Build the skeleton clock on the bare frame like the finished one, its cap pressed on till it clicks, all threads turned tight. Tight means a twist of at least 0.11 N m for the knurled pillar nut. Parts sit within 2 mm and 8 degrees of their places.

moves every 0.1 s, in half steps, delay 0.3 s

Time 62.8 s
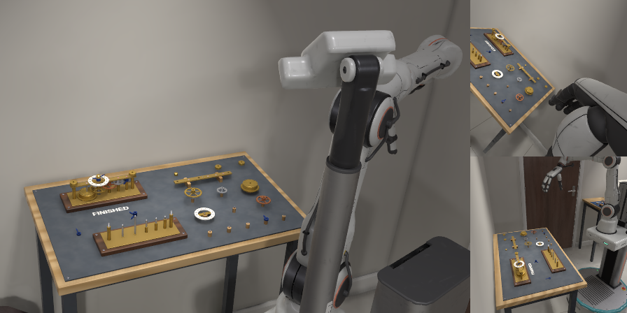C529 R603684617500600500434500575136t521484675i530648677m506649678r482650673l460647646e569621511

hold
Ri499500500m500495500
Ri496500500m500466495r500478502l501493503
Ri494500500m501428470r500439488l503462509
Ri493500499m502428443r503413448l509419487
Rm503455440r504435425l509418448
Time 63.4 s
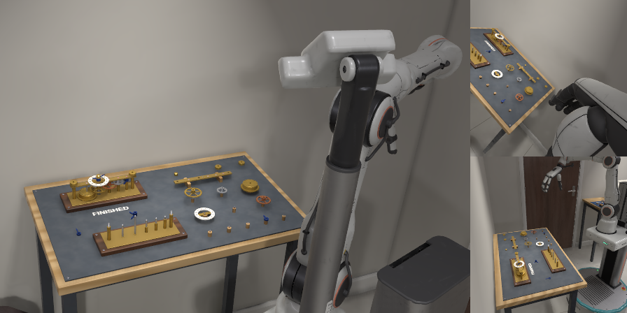C529 R603684617500600500434500575136t521485675i529649677m506645678r482649673l460647646e569621512

Rm502484464r503473443l505453435
Rm501496488l501491458
Rm500498493l501503483
Rt500501500i499500500r500501494l501502493
R492504503t500507501i500495500
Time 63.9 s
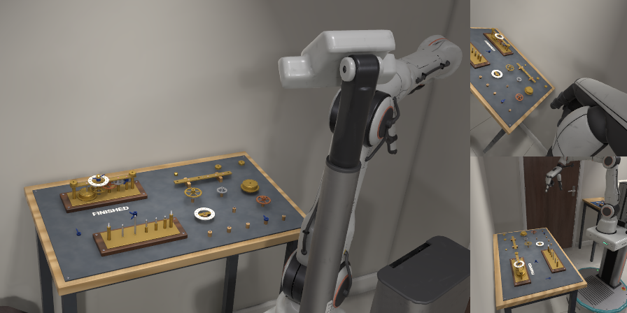C529 R603684617500600500434500575098t521484675i522643678m509563612r486556601l469553595e569621512

R484512511t500512501i500490500
R468526524500502500500t500515501i500489500
R453538535500504500500t500513500i500489499
R443550543500504500500t500513500i500489500
R432558551502504500500t500513500i500488500
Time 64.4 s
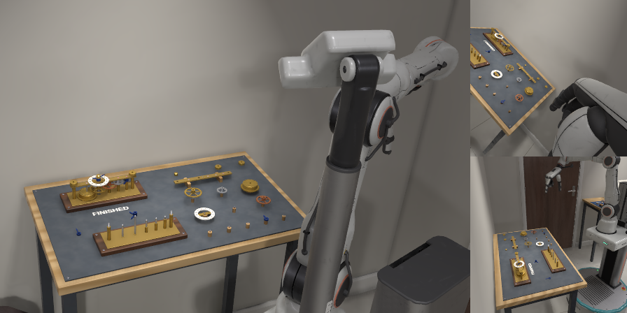C529 R601686619500600500435500576083t522494676i521634678m508562606r486557594l470556584e569621512

R429562556502506500500t500513500i500487500
R427562556502506500500t500511500i500488500
R425564556504506499500t500510500i500490500
R428564554504506499500t500509500i500495500
R428564554504506501500t500503500i500495500m500500499r500500499
